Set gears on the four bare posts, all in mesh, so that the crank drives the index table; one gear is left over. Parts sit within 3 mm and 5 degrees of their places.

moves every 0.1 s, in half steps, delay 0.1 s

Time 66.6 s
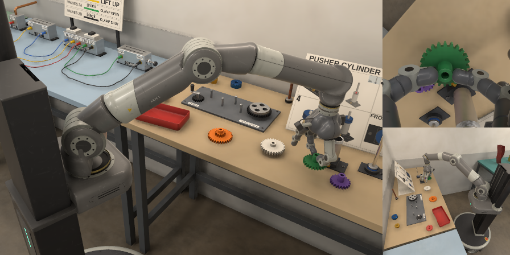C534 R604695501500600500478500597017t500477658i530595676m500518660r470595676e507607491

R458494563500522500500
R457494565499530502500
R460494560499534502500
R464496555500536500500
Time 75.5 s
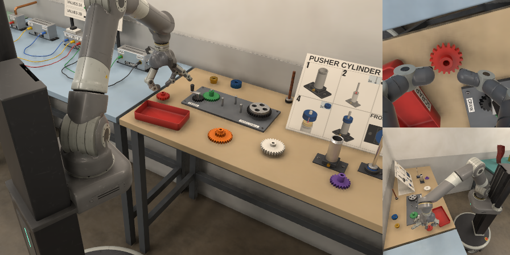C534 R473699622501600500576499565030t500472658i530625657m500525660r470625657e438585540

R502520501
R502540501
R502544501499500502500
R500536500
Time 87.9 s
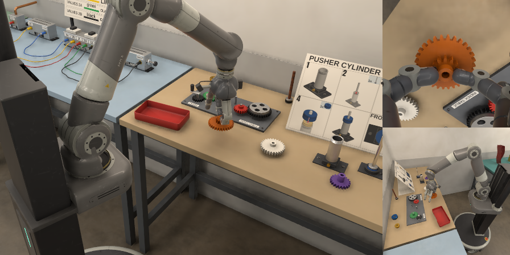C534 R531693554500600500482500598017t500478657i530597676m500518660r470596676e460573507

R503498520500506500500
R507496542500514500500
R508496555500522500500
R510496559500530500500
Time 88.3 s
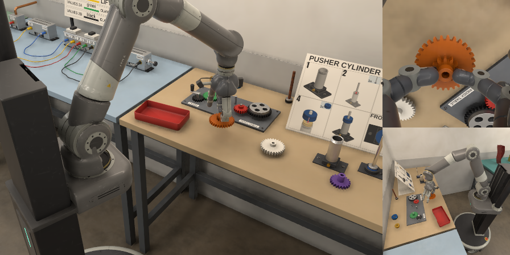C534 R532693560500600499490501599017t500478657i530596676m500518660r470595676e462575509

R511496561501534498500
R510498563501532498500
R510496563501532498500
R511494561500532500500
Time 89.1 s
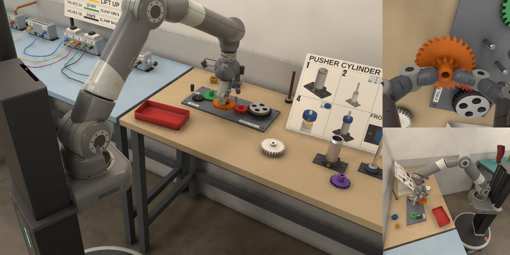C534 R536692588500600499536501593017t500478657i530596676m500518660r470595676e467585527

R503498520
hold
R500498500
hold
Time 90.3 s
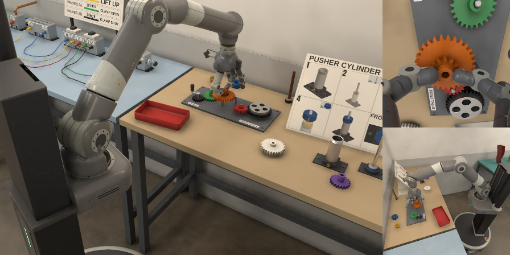C534 R537691603501600501564499577017t500478657i530596676m500518660r470595676e468592536

R498514520500514500500
R499518509
R502520501
R500520500
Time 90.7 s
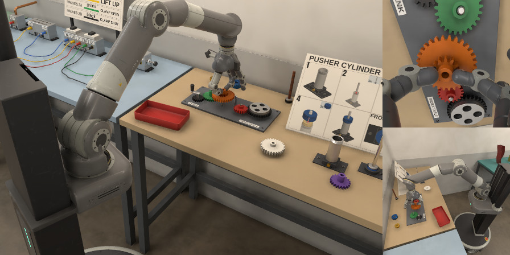C534 R536695607501600501571499570017t500477658i530595676m500518659r470594676e468596540

R500522500
R501526498
R501526498
R500520500501500498500
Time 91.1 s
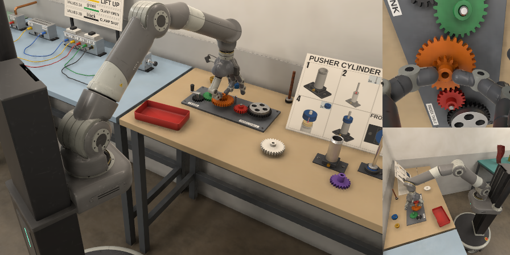C534 R536700607501600501571499571017t500477658i530595676m500518659r470594676e469598541

R500514500
R500510500
R500510500
R500510500
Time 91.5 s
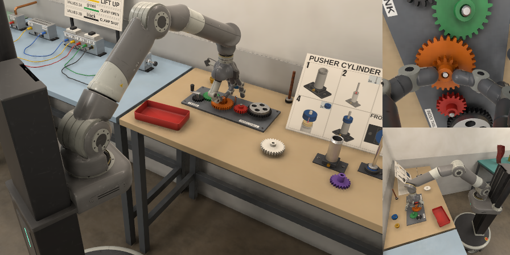C534 R536704607501600501571498571017t500477658i530595676m500518659r470594676e469599541

R500508500
hold
hold
hold
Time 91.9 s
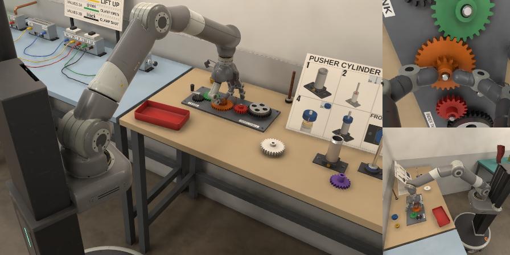C534 R536705607502600501571498571017t500477658i530595676m500518659r470594676e470599542

Rt500502499m500497499
R500498500t500500499m500499500
R500494500t500498500m500501500
R500488500t500497500m500503499
R500476500499500502500t500496500m500504499
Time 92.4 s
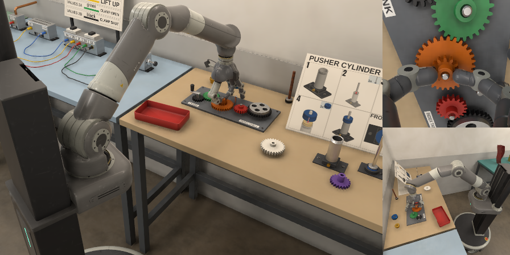C534 R536704607502600501571498571020t500476658i530595676m500519659r470594676e470599542

R501464496t500496500i500507497m500505500r500507497
R508452479i500517491m500504501r500518490e490480486
R515446457499498502500i500517490m500503501r500520489
R523466433499496502500i500519487m500502501r500518488
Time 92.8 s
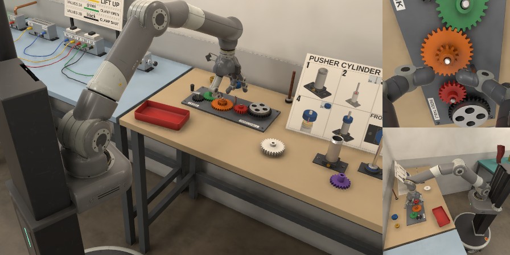C534 R538695604501600501571499571028t500472658i530605671m500524659r470605671e468596540

R529490413499494502500i500515489r500513490
R531500404499494502500i500511492r500509492
R531500404499494502500i500506495
R531500407499492502500r500504497
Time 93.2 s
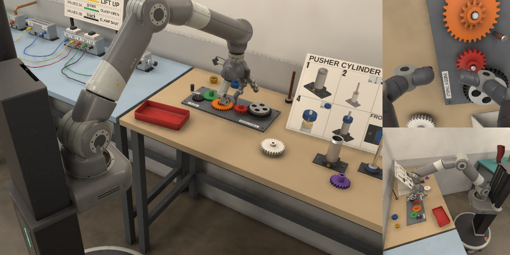C534 R544693584500600501567499574030t500472658i530623658m500525660r470622659e469589530

R533500408497492500500
R534498406498494499500i500502498
R534500406500494500500
R540500408500494500500i500503497
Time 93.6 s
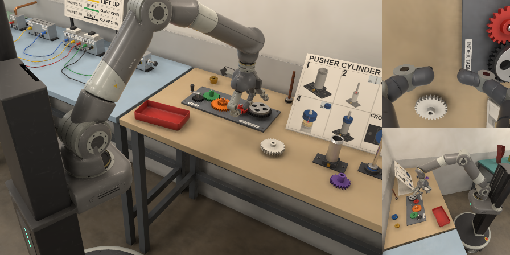C534 R552692563500600500563499578030t500471658i530622659m500525660r470625657e471584521

R548500414498494499500
R558504424497494500500
R569510433499494502500
R572520443500496500500
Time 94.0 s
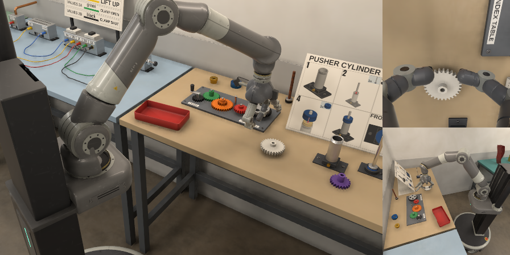C534 R563693545500600500559500581030t500471658i530622659m500525660r470625657e477584514

R566526451500496500500
R550524464
R533518477
R515508489
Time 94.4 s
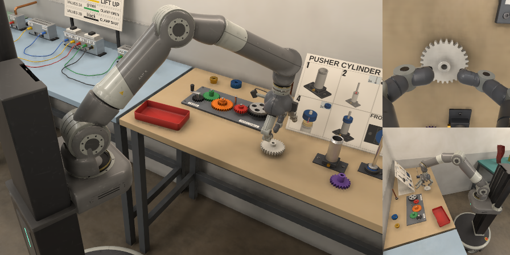C534 R576698535499600500557501582030t500471658i530622659m500525660r470625657e488592512

R504502498500500497500
hold
hold
R497518498
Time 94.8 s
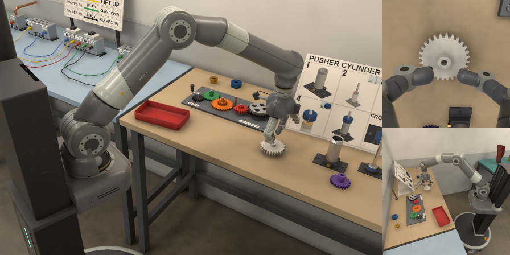C534 R577699535500600500557500582030t500471658i530622659m500525660r470625657e489593511

R497538498
R498542499e508512510
R498534499e505510511
R498520499501500498500
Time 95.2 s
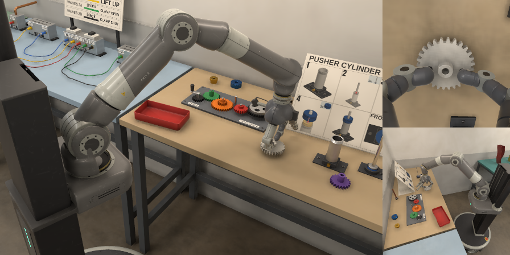C534 R577706534500600500557500582030t500471658i530622659m500525660r470625657e490595512

hold
hold
hold
Rt500504500i500503497m500497500
Rt500505500m500496500
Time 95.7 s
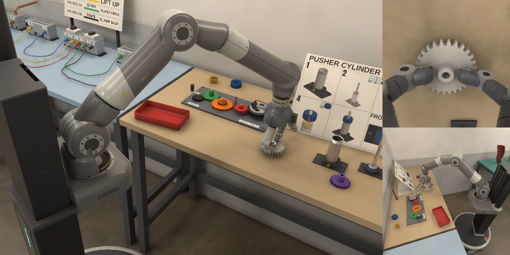C534 R577708534500600500557500582030t500472658i530622659m500525660r470625657e490595513

Rm500496500
Rt500504500i500503497m500496500
Rm500496500
Rt500503500m500496500
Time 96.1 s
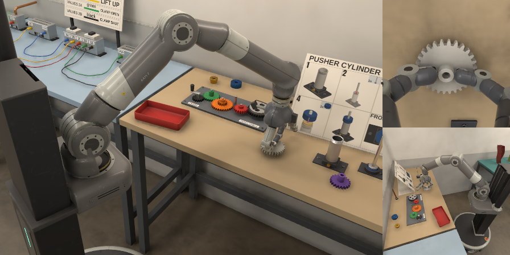C534 R577708534500600500557500582020t500477658i530621660m500520660r470625657e490595513

Rt500499500m500499500
Rt500500499i500502498m500497498r500498501
R500500500t500501498i500497502m500495497r500494506
R500494500i500494505r500493506
R500476500t500503499i500493505m500495499r500492506
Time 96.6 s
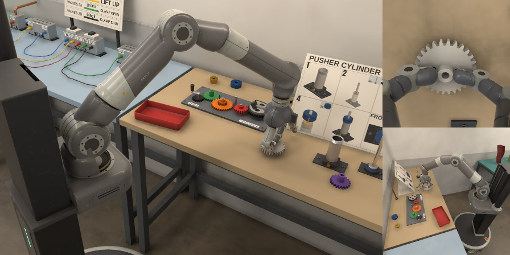C534 R577708534500600500557500582018t500477657i530617664m500519659r470621660e490595513

R500456500i500495504r500492506
R500442500t500504499i500496503r500492506
R500440500i500494504m500495498r500492505
R500464500t500504499i500497502r500492505
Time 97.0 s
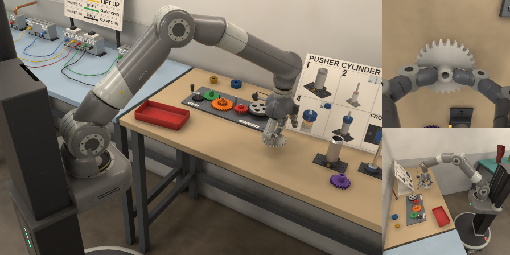C534 R577698534501600500557499582018t500477657i530611668m500518660r470612667e488592512

R500488500m500494497r500492505
Ri500499501r500492505
Ri500498501r500492504
R498498503i500499501r500496502
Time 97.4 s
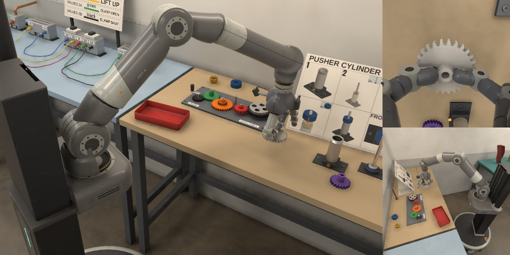C534 R577695534500600500557500582017t500478657i530607671m500518660r470602673e487591511

R492490521r500497501
R486482544500498500500i500499500r500497501
R475480570500496500500i500500499
R470484589499494502500i500499500r500497501
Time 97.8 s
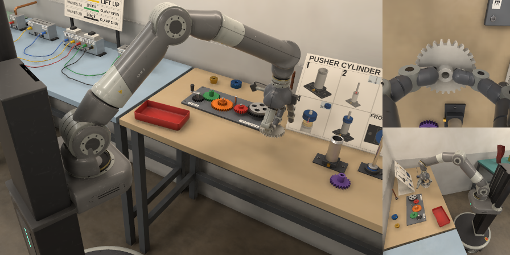C534 R575692541500600500556499583017t500478657i530605672m500518660r470596676e486590513

R467488599499492502500i500496502
R465492602500492500500i500493504
R463496601500492500500
R465498602500492500500
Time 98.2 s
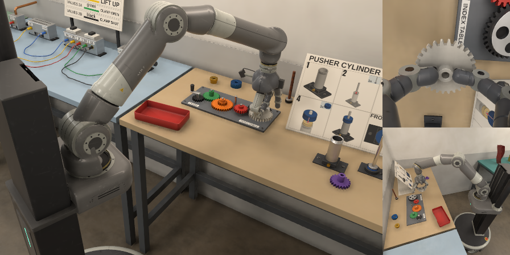C534 R567690563500600500551500586017t500478657i530601674m500518660r470594676e482592520

R466500604500492500500
R465500602500492500500
R463500601501492498500
R465502602503492500500
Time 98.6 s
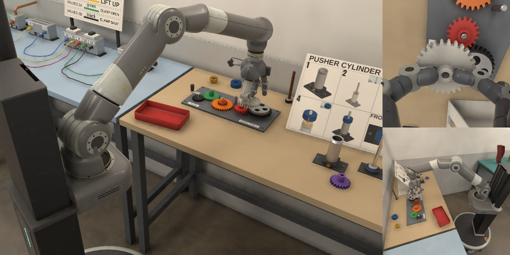C534 R559690586500600499546501589017t500478657i530599675m500518660r470594676e481597530

R467504596502492501500
R470510589500494500500
R476514569
R485516546
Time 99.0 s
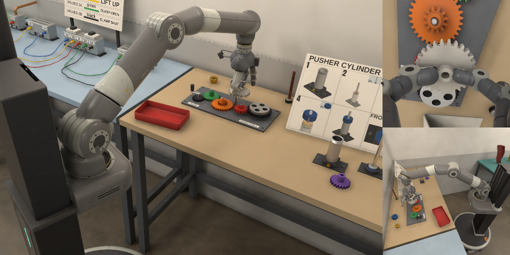C534 R552692607500600499542501591017t500478657i530599675m500518660r470594676e480606540

R495510521
hold
hold
hold
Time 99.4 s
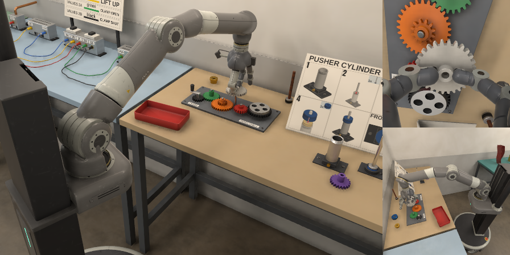C534 R550693611500600499542500591017t500478657i530599675m500518660r470594676e480610544

hold
hold
R500502500502498501500
R503506500
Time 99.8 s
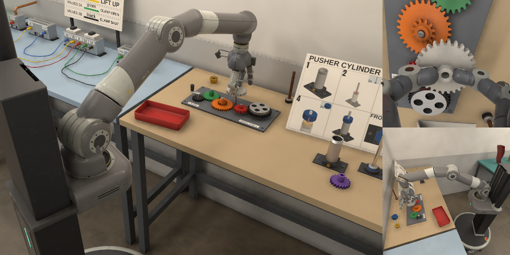C534 R550693611500600500541500591017t500478657i530599675m500518660r470594676e480610543

R503510500503498500500
R500512500
R498516499500500500500
R500524500
